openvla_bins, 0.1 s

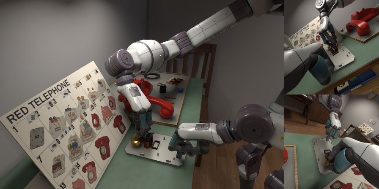R -5 125 765, 2 91 41, 48 35 -80, 11, tips 21 41 153, 34 72 155, 9 72 154. L 127 200 679, -26 82 51, 91 39 -16, 0, tips 30 -54 100, 25 -62 154, 8 -54 93. Base. Camera 503, 1 -90 -44

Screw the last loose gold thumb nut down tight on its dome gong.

128 128 128 128 129 129 22 128 128 128 128 127 128 128 131 128 128 128 128 128 128 128 0 128 128 128 128 128 128 128 128 128 128 128 128
